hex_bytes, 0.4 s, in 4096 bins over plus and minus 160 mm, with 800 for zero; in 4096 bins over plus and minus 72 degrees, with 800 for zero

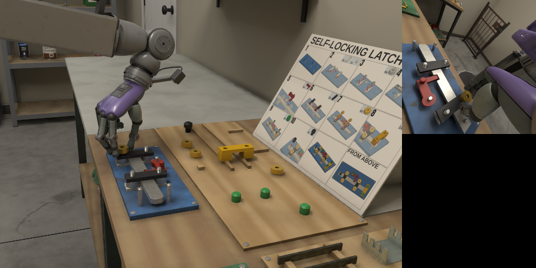R -158 331 792, 0 100 0, -67 0 -74, 30, tips 15 25 122, 24 70 123, 6 70 123, -8 31 78, -18 32 70. Base. Camera 376, 1 35 94, 100 -3 0

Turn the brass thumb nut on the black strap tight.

8008047FC7FD7FF609AFD800800800800800800800800800800800800800800800800800800
